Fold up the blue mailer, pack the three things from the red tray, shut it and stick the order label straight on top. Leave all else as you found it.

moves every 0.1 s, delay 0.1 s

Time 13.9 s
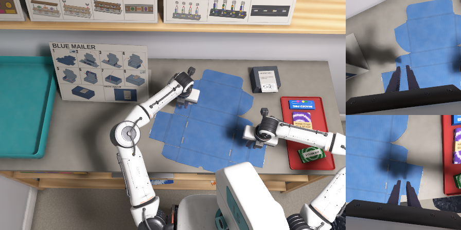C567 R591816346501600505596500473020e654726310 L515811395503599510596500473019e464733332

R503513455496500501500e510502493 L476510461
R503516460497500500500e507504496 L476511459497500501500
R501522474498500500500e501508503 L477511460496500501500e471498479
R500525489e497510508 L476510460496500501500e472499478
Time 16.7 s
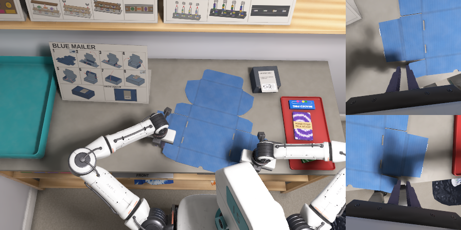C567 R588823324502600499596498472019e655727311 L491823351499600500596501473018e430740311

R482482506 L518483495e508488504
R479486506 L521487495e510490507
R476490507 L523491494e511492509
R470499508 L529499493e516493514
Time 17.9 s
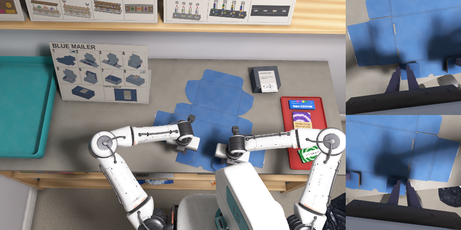C567 R563828331500600499596499473020e630727325 L515829345500600500596500473019e447736325

R500504500 L500503500
R504493499 L496492501
R510479498 L491478502
R517467496 L484467504
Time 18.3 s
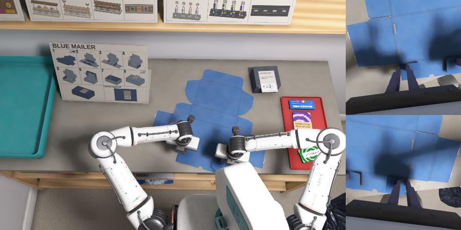C567 R565825331500600500596500472020e633725323 L514825345500600500596500473019e445735323

R522463494 L478464505e483488480
R527468493500500500500 L473468507e481491478
R526475496500500500530 L472475506500500500497e482496480
R504487512 L483486499499500501500
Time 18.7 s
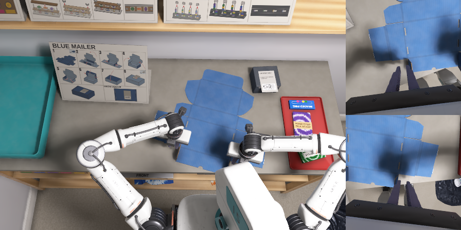C567 R575812328499600500596501473020e643721315 L504812348501600500596499473019e439732316

R480496531499500499540 L496495492498500501495
R468501539499500499540 L503501489497500501500
R467501540500500500540e463505519 L504501488497500501500
R468501540501500500540e462506516 L505500487497500501497
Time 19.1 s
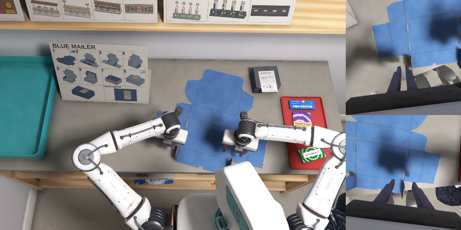C567 R567810341500600499596500473072e638722319 L502810344499600497596500473014e436732313

R468504539501500500540e463510516 L504499487497500500495
R472515533501500501527e468516515 L504500487497500500500
R479526526e475519513 L504500488497500501500
R489537515e484520511 L504500488
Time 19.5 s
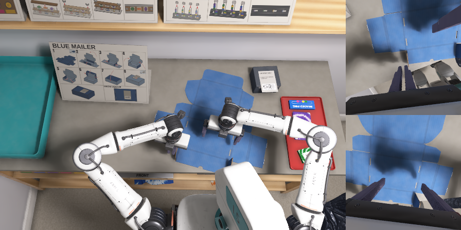C567 R555814356500600499596499473128e623727326 L504810339498600493596500473009e437731313

R496541506 L504499487498500500497
R499534501 L504499487497500500500
R500522500 L504500488497500501495
R500515500 L504500487497500501500
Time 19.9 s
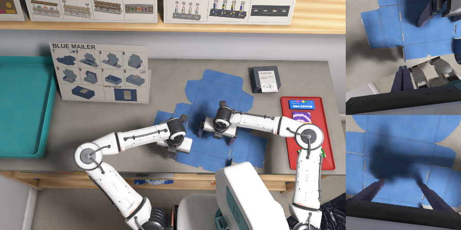C567 R553829359500600499596500473128e618735330 L505809333497599490596500473000e438730314

R500514500 L504500488497500500500
R500515500 L502501494
hold
hold
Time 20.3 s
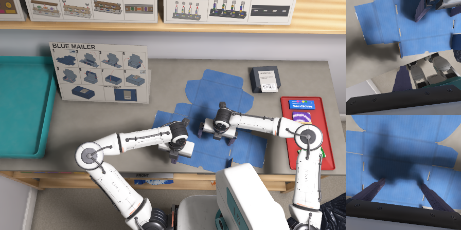C567 R553830359500600500596500473128e618736331 L507809329497599487596500473000e439730315

L500500501
L500502502
L500513504
L499526506e504507507
L498531506
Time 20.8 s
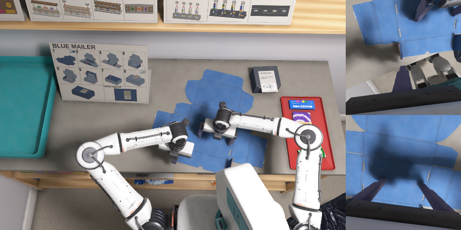C567 R553830359500600500596500473128e618736331 L507813329497599487596500473000e439731315

L499528506500501500500
L500515507
L501500509
L502491509
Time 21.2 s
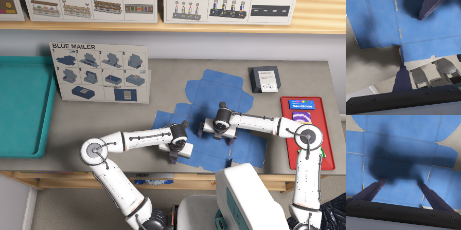C567 R553830359500600500596500473128e618736331 L506822332496599487596500472000e440735319

L502490509
L502490510503500500500
L503489513506500499500
L504488517508500498500
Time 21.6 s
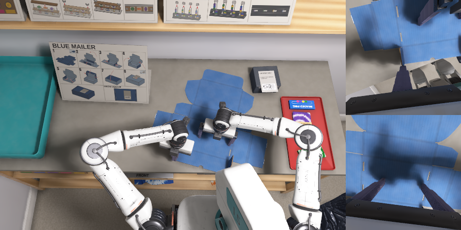C567 R553830359500600501596500472128e618736331 L507817335497599490596500472000e441733318

L504488520509500497500
L505489523507500498500
L506491526505500498500e506494502
R500515498499499500500 L507496530
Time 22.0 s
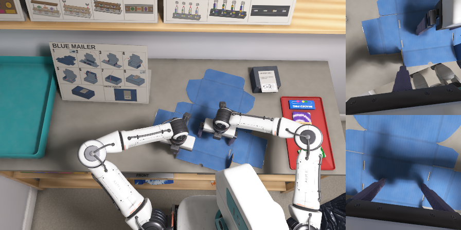C567 R553830359500600501596500472128e618736331 L509811341499600498596500472000e440731317

L507501531
L507506530
L506510528
L505515526
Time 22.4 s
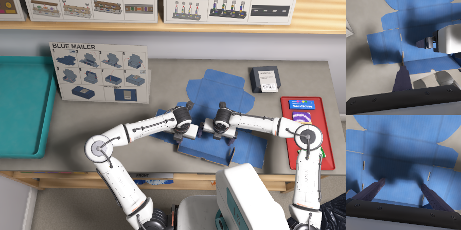C567 R553830359500600501596500472128e617736331 L513810354500600500596500472000e446731322

R501511499 L505514524
R502493502 L503500516
R504472506499499500480e505486495 L500485512499500501510e507492500
R510459510e511480492 L493483523500500500507e506493501
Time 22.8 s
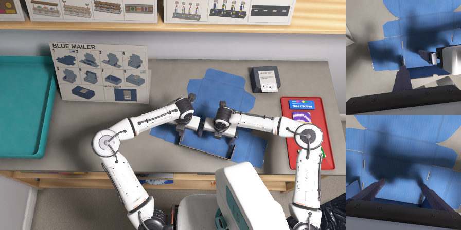C567 R554827360500600499596500473128e618736331 L515810361500600499596499472000e450732325

R520464510500500500460 L485495535501500500510
R529479511500501500460 L481504543
R535490510500501500460 L481505544500500500507
R539494509500500500460 L482503544
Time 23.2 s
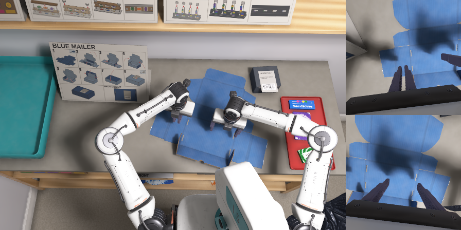C567 R564814364500600500596500472089e625730327 L509808377500600499596500472015e453732326

R540496508500500500460e528499491 L482504543501500501505e518509513
R543499509500500499460e528499489 L483511542e520511513
R546501508500500499460e530503488 L485518537e519516514
R550504507499500500460e533506487 L490529524e512519511
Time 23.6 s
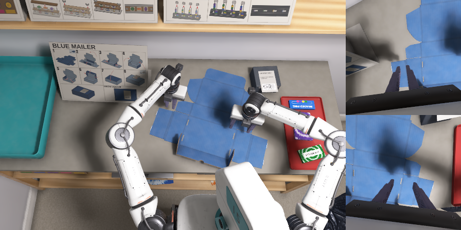C567 R582813367500600500596500472056e638730322 L502811395500600499596500472020e460738332

R551508506499500500472e532507486 L496538511e504520506
R544518504 L500538504e501516504
R534526504 L501531502
R519532502 L501517500
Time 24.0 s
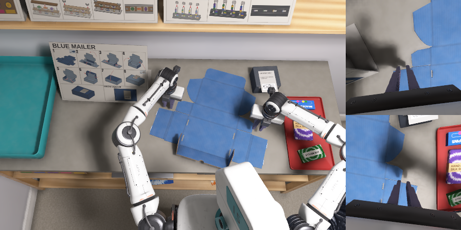C567 R602818369499600499596500472020e652733316 L501826400500600500596500472020e464746336

R506532501
R499520500
hold
hold
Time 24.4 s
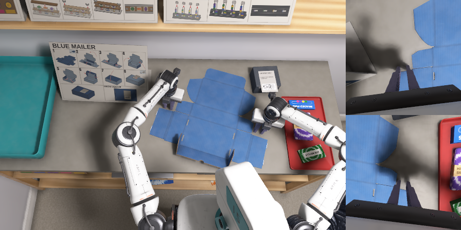C567 R605829369500600499596500472020e654739317 L501829400500600500596500472020e464747336

R500500500
L501501501
R502502500501502500500 L503503505500501499500
R503505499501503500500 L506505508500503499500
R502506499500502500500 L505506506
